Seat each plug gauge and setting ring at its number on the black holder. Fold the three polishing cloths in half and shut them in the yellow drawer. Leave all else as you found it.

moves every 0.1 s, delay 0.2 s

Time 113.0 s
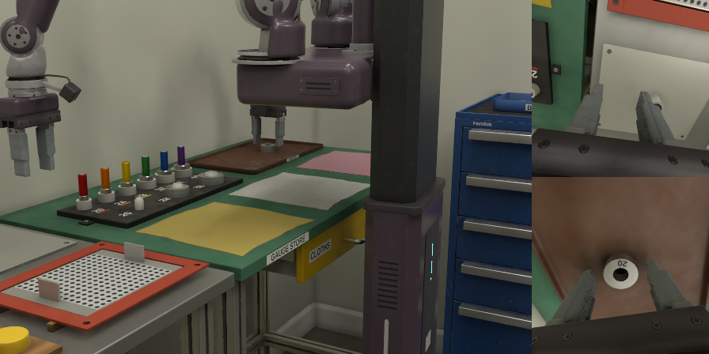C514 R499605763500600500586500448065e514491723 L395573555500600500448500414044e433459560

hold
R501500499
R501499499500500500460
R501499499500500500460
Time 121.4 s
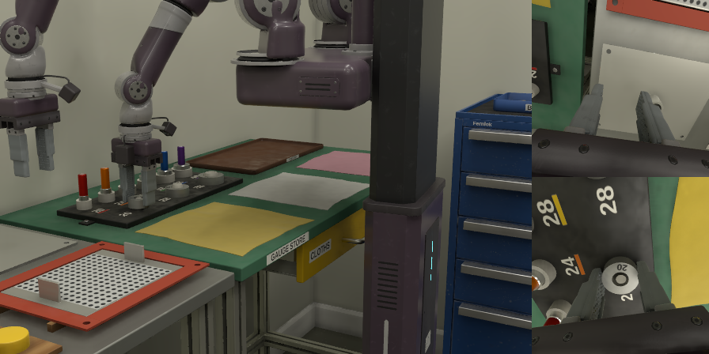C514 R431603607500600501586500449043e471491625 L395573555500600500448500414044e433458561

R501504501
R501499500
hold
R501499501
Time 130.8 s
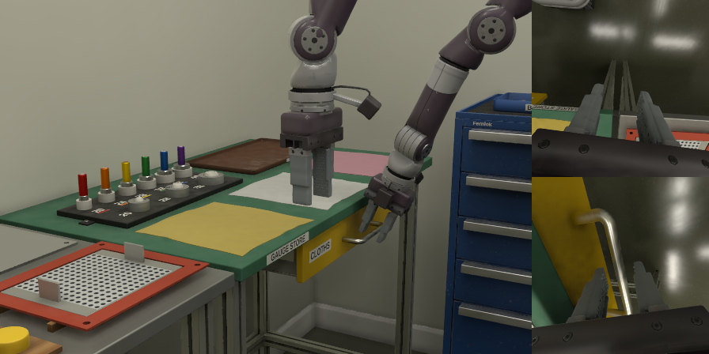C514 R555631631468593519580537452035e608518609 L512573506500600500439500420044e551458508

hold
R502499500500500500465
hold
hold
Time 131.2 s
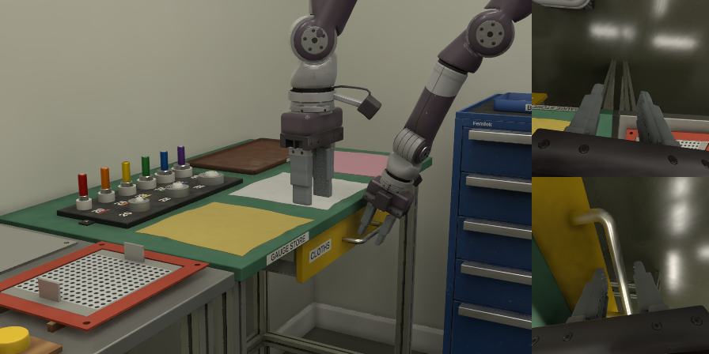C514 R555631631468593519580537452034e608518609 L512573506500600500439500420044e551459508

hold
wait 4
R502499500
R504499499
R506499497
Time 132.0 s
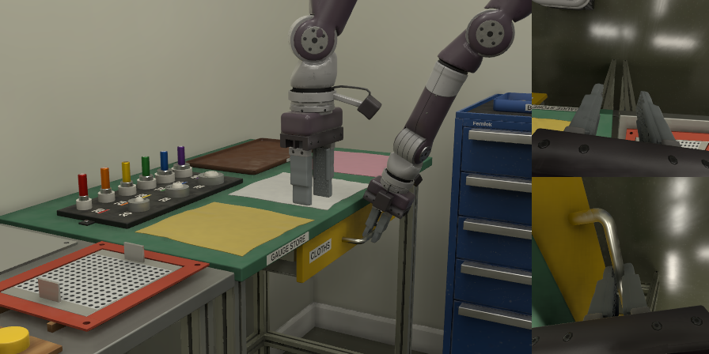C514 R555631631468593519580537453012e608518609 L512573506500600500439500420044e551459508

R508499496
R510499495
R511499494
R512499494
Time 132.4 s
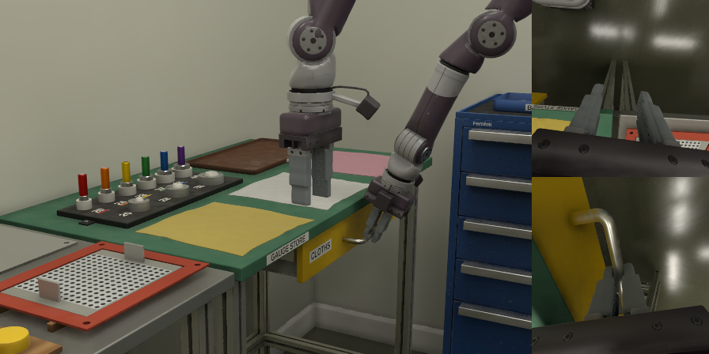C514 R555631631467592520580538453012e610518608 L512573507500600500439500420044e552458508

R512499494
R512499494
R512499494
R511499494
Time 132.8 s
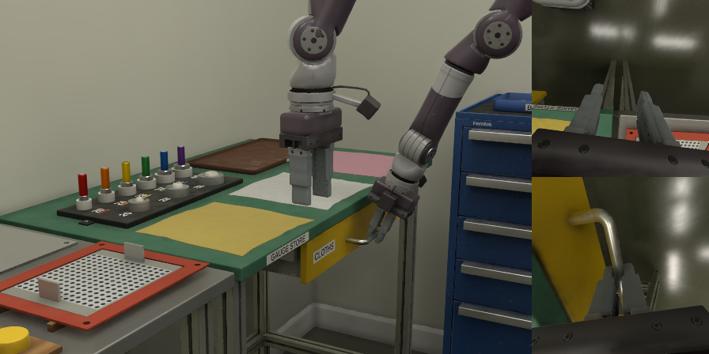C514 R558631629467592520580538453012e612518607 L512573506500600500439500420044e552458508

R510499495
R510499495499501500500
R510499495
R509499495
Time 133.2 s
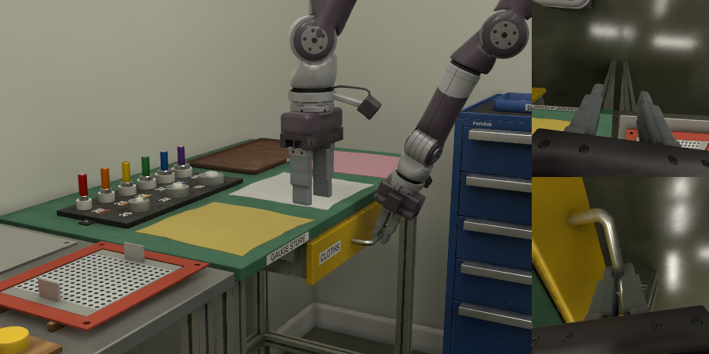C514 R560631628467592520580538453012e615518606 L512573506500600500439500420044e552458508

R509500495
R510500495
R510500494
R510500495
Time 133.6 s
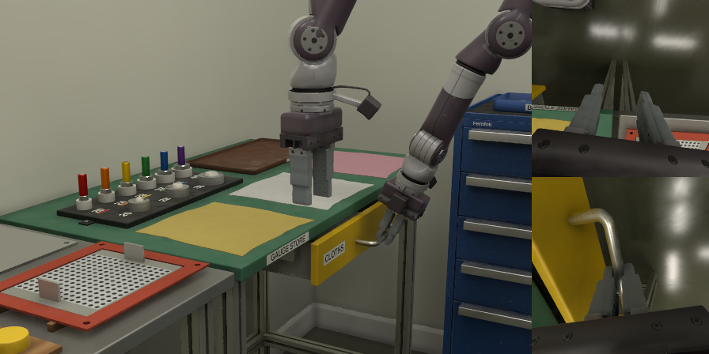C514 R563631626467592520580539453012e617518604 L512573506500600500439500420044e552458508

R510500495
R510500495
R509500495
R510500495
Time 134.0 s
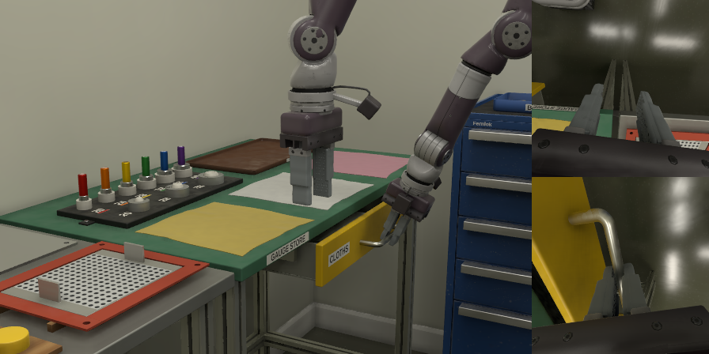C514 R565631625467592520580539453012e619518604 L512573506500600500439500420044e552458508

R510500495
R510500494
R510500494
R509500495
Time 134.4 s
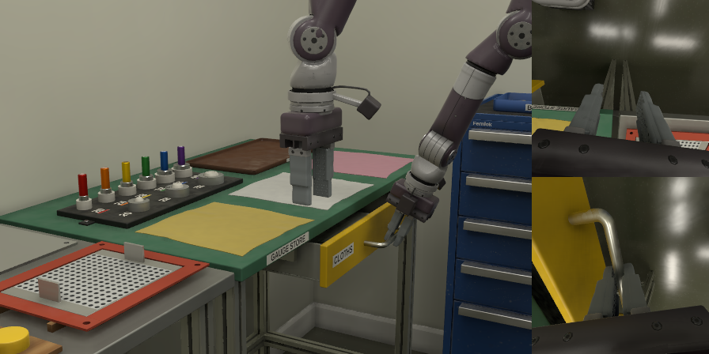C514 R567631624467592520580539453012e622518603 L512573506500600500439500420044e552458508

R509500495
R510500495
R510500494
R510500494
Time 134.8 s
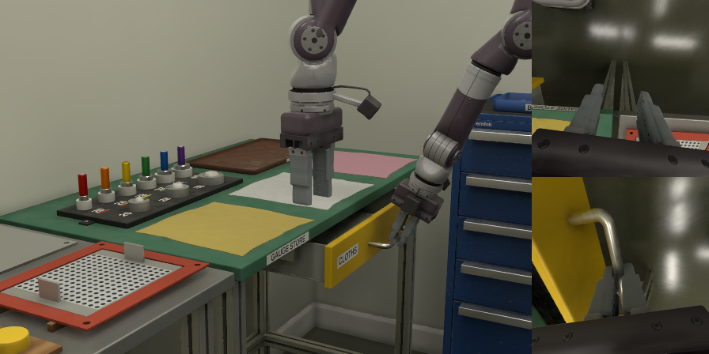C514 R569631623467592520580539453012e624518602 L512573506500600500439500420044e551458508

R510500494
R510500494
R510500494
R510500494
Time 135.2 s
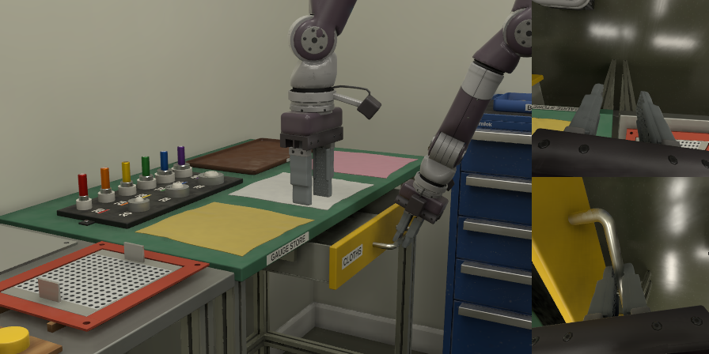C514 R571631621467592520580538453012e623517601 L512573507500600500439500420044e551458508

R510500494
R510500494
R510500494
R510500494
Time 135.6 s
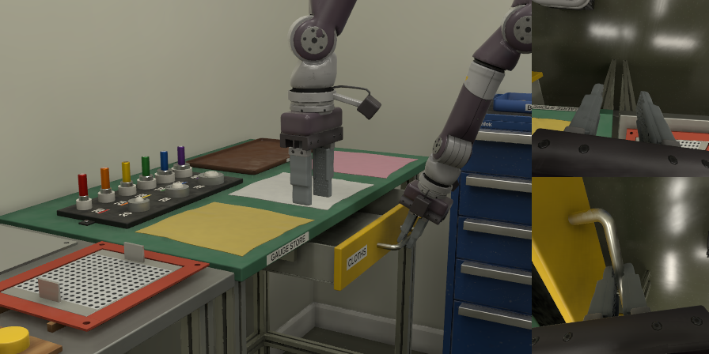C514 R573631620467592520580539453012e622515601 L512573507500600500439500420044e551458508

R510500494
R510500494
R510500495
R510500495
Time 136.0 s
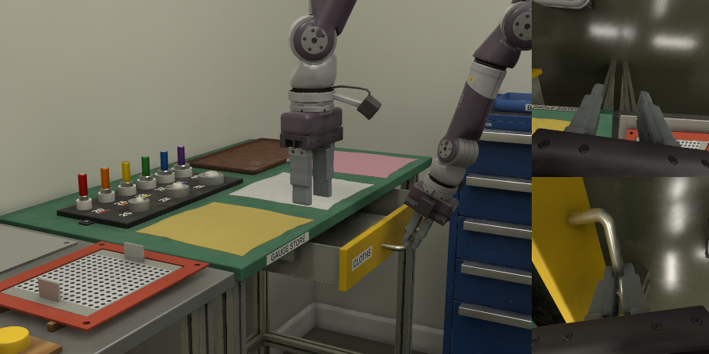C514 R575631619466592520579539453012e622514601 L512573507500600500439500420044e551458508

R510500494
R510500494
R509500495
R510500495
